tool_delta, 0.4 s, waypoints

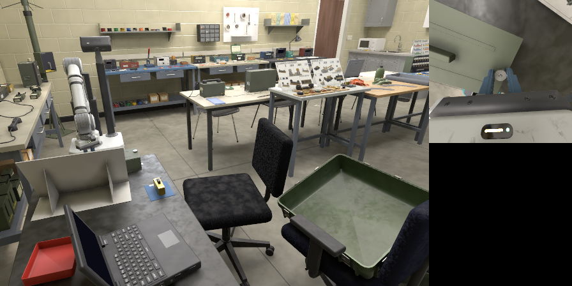R -695 659 1352, 0 100 1, -62 1 -78, 24. Base. Camera 1448, 0 39 92, 100 1 0

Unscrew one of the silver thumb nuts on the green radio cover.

R500500496500500449476
